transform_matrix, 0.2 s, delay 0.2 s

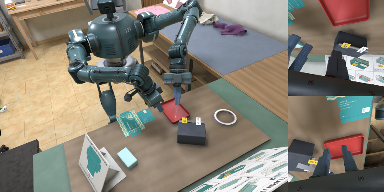R 591 -8 113, -1 34 -94, -100 -2 0, 26. L 620 67 130, 55 -33 -76, 52 85 0, 0. Base. Camera 1109 -262 693, -70 26 -66, 42 90 -9
right matrix: 0.017 -1.000 -0.009 0.591 -0.941 -0.019 0.338 -0.008 -0.338 0.003 -0.941 0.113; gripper: 0.026
left matrix: -0.651 0.520 0.554 0.620 0.398 0.854 -0.334 0.067 -0.646 0.003 -0.763 0.130; gripper: 0.000
base: 0.000 0.000 0.000

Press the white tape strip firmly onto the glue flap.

right matrix: 0.017 -1.000 -0.010 0.591 -0.941 -0.019 0.338 -0.008 -0.338 0.003 -0.941 0.113
left matrix: -0.651 0.520 0.553 0.620 0.399 0.854 -0.334 0.067 -0.646 0.003 -0.763 0.130
base: -0.053 -0.036 0.000
